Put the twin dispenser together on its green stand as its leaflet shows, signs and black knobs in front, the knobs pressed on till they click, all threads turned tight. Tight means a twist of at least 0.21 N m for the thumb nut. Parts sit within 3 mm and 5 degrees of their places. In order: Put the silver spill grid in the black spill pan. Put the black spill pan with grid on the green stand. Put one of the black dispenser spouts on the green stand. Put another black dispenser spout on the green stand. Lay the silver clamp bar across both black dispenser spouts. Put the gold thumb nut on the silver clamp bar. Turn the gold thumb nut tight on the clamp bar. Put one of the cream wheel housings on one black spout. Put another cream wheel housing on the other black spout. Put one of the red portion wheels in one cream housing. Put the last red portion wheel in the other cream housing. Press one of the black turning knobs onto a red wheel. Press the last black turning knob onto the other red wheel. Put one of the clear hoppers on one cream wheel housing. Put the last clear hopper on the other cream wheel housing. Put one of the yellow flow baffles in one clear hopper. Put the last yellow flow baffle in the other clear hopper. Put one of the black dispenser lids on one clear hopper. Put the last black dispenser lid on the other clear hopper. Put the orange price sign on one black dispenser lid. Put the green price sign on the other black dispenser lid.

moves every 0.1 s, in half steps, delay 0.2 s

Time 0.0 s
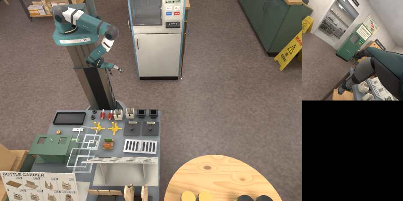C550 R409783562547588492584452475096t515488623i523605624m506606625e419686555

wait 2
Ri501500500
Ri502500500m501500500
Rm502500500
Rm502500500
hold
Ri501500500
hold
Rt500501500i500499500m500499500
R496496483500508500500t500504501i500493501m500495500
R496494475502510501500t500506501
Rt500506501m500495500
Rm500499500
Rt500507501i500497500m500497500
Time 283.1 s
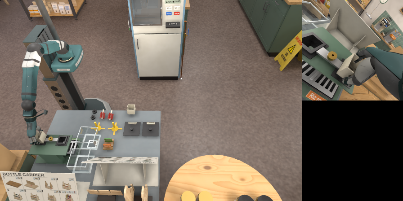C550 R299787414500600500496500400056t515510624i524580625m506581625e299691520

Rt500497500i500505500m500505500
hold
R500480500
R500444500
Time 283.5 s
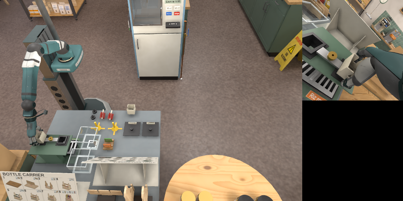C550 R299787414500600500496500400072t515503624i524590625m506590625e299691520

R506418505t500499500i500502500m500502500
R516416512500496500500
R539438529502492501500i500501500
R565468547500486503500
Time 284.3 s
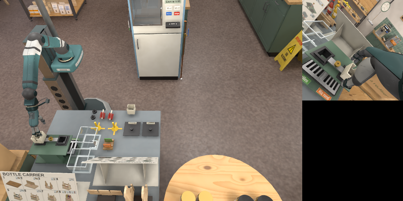C550 R311769423499600499505499400074t515502624i524591625m506592625e304677531

R594498566500478503500
R595498568499476504500
R595498568499476504500
R596498566500476503500
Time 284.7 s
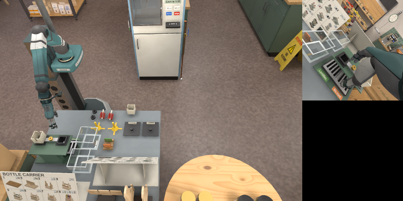C550 R329769436496600499520500402074t515502624i524591625m506592625e310670539

R596498566500476503500
R597500569500474503500
R595498568499474502500
R595498568499474502500
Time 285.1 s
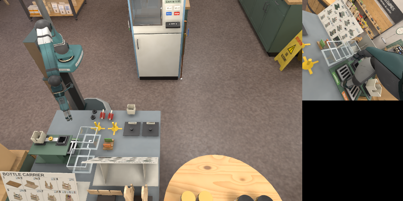C550 R348768450494600497537499407074t515502624i524591625m506592625e316666546

R597498569499474502500
R597500569499472502500
R597498569497472503500
R595498570499472502500
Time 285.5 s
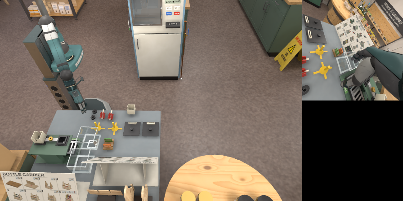C550 R366768464493600494554499416074t515502624i524591625m506592625e321663553

R595500570499472502500
R595504570499472502500
R597508569499472502500
R597514569499472502500
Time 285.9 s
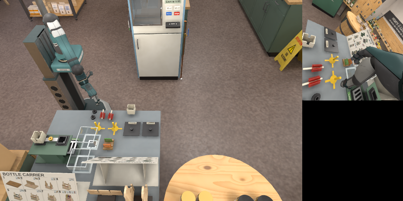C550 R385768477492599490570499428074t515502624i524591625m506592625e326662558

R595520570499474502500
R594524569499474502500
R591528569497474500500
R589530568497474500500
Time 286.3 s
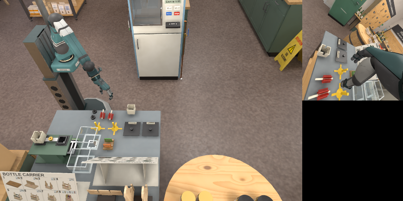C550 R404770491492599487582499443074t515502624i524591625m506592625e334664560

R591530569497474500500
R591530569497476500500
R591530569497476500500
R589528568497476500500
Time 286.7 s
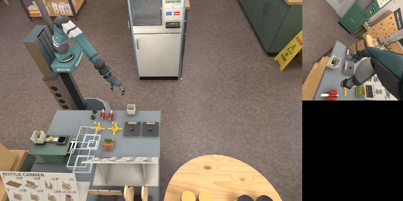C550 R422776504493598484591500459074t515502624i524591625m506592625e343668562

R589530568497476500500
R589530568497478500500
R588530569497478500500
R588530569496478499500
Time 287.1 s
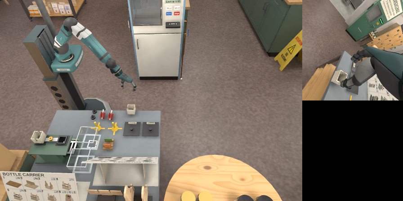C550 R440783517495598481597500476074t515502624i524591625m506592625e354675564

R588530567496480499500
R588528567496480499500
R588528567497480500500
R587530568497480500500
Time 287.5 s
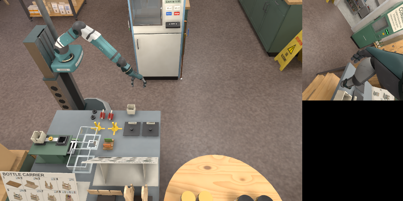C550 R458789531498597478600500491074t515502624i524591625m506592625e365684567

R587530568496482499500
R588530567497482497500
R588530567497482497500
R588530567496484499500
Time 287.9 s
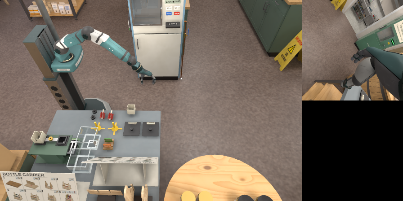C550 R476795544500597475600501505074t515502624i524591625m506592625e375697572

R569522552497486497500
R536512529
hold
hold
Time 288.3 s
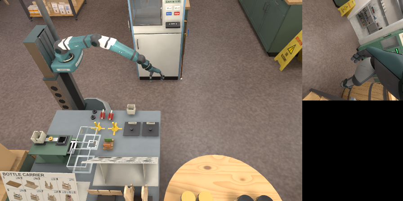C550 R493801556503596473599501516074t515502624i524591625m506592625e383715577

R500500500500500500500
hold
hold
R502500501 B499500502
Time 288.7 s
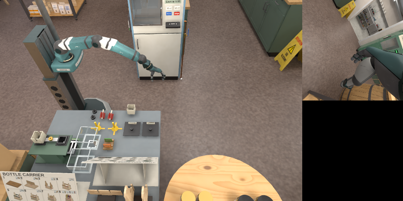C550 R494801557504596473599500517074t515502624i524591625m506592625e384716578

R502500501 B495500511
R499500502 B489500525
R497498503 B483499539
R497496503 B478499551
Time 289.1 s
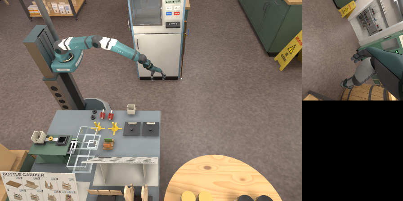C550 R495801558504596473598500517074t515502624i524591625m506592625e383717579

R500498503 B474499560
B471498568
R499500502 B468498575
B466498579
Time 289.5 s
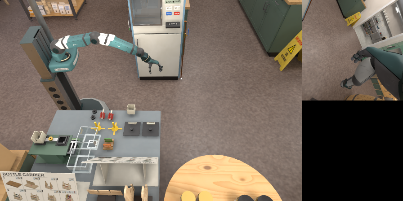C550 R489801588508596474595500531074t515502624i524591625m506592625e376717592

B465498579
B466497579
B467498576
B470498569
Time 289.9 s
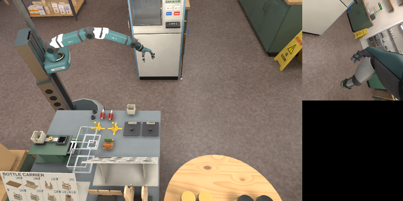C550 R471801632514596476586500551074t515502624i524591625m506592625e360717611

R501500498500500500500 B473498561
R500500500 B478499552
B483499539
R503500497 B489499526
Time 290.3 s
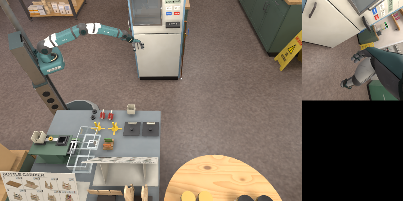C550 R446801668518596480573500568074t515502624i524591625m506592625e342717625

B494499514
R503500497 B498500500
B500500489
B500500477
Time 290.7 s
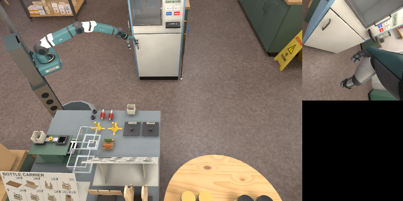C550 R434801681520596481567500574074t515502624i524591625m506592625e334716630

R500500500 B500500466
R501500498 B500500455
B500500447
R501500498 B500500438
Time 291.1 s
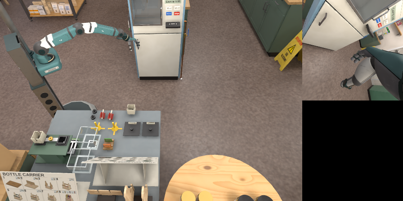C550 R440801670519596480572500570074t515502624i524591625m506592625e337716624

B500500431
R500500497 B500500425
B500500421
B500500418
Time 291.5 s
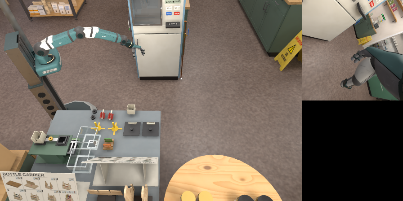C550 R452801636515596477582501557074t515502624i524591625m506592625e343717609

B500500416
B500500416
B500500417
R500500500500502500500 B500500420
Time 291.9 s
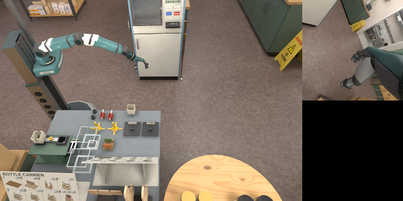C550 R459801587509596474593501536074t515502624i524591625m506592625e346717586

B500500424
R500500500500500500500 B500500430
B500500437
B500500445
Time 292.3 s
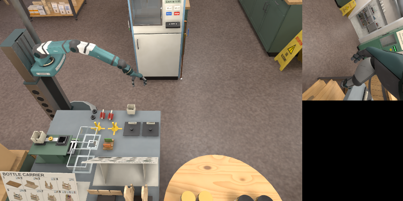C550 R454801539503596473599500513074t515502624i524591625m506592625e344717563

B500500455
B500500465
R500498503 B500500476
B500500487
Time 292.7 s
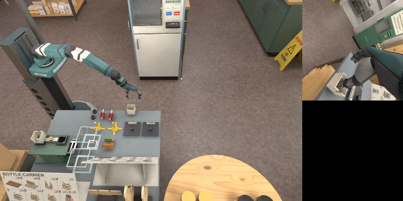C550 R444801506499596473600501497074t515502624i524591625m506592625e340717548

R502500504
hold
R500500500
hold
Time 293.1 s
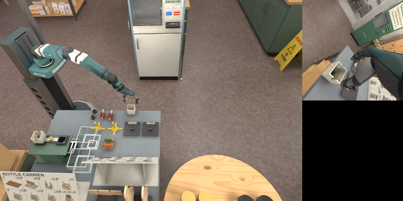C550 R441801497497596473600500492074t515502624i524591625m506592625e338717544

hold
hold
R494528498
R490552496
R490546496
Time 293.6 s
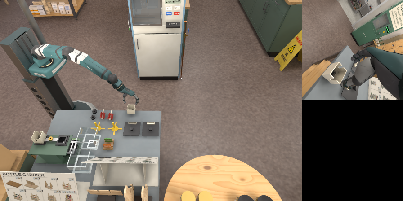C550 R441801498498596473600500492074t515502624i524591625m506592625e338717544

R497516497498500499500
hold
hold
hold
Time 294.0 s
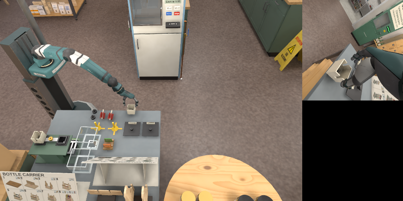C550 R439808497498596472600500492074t515502624i524591625m506592625e339720543

hold
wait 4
R501500498
hold
hold
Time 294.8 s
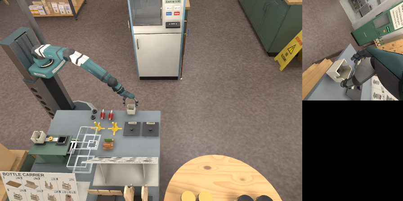C550 R439808497498596472600500492074t515502624i524591625m506592625e339720543

hold
R499526502
R499554502
R500568500
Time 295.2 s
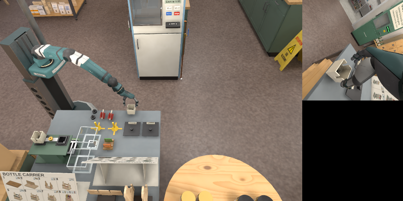C550 R440808497498596472600500492074t515502624i524591625m506592625e339720543

R500562500
R497548500
R500532500
R500516500
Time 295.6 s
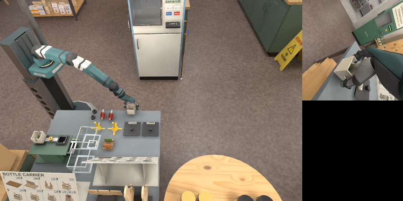C550 R439822497498596472600500492074t515502624i524591625m506592625e340729543

hold
hold
Rt500505500i500495500m500495500
hold
Ri500495500m500495500
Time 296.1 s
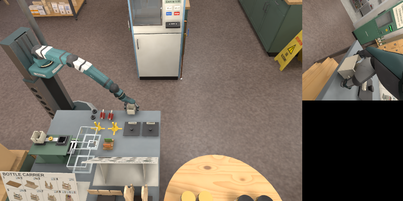C550 R439825497498596472600500492074t515502624i524591625m506592625e340733543

Rt500504500i500495500m500495500
Rt500504500i500495500m500495500
Rt500504500i500495500m500495500
Rt500504500i500495500m500495500
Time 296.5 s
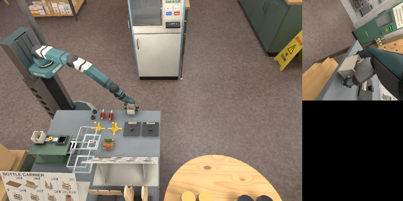C550 R439825497498596472600500492063t515507624i524585625m506586625e340733543

Rt500504500i500495500m500495500
Rt500503500i500499500m500499500
Rt500511499i500496500m500496499
Rt501519498i499493499m500493498
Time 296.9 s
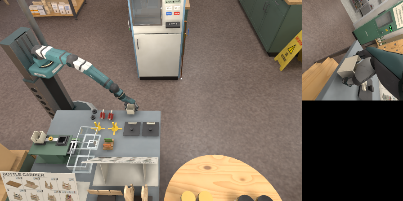C550 R439825497498596472600500492055t515510625i524580625m506580626e340733543

Rt501521498i499491499m500491498
Rt501521497i499489499m500489498
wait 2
R494472498500502500500
R481446494
R450440488500506500500
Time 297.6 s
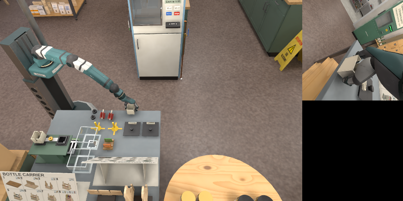C550 R439825497498596472600500492053t515512624i524580626m507580625e340733543

R417458483500508500500
R398468480500510500500
R394470478502510501500
R392472477502512501500
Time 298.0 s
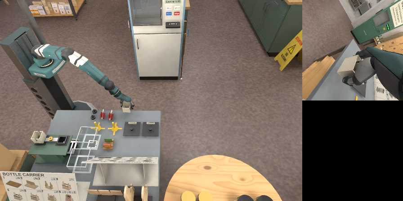C550 R430815495498596472599499489052t515512624i524580626m507580625e337714542

R394474476502512501500
R392474474502512501500
R392472474500514503500
R391472476502514501500
